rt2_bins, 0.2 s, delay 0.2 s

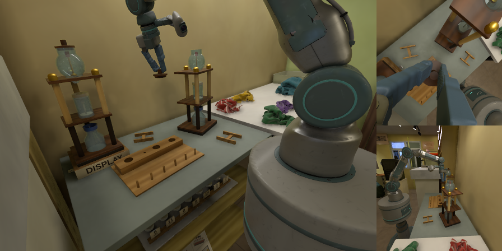R 562 270 376, 19 -24 -95, -58 -81 8, 17. Base. Camera -227 411 453, 87 -27 -41, -32 -95 -6

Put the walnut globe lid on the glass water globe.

0 148 95 154 129 123 117 231 128 128 128
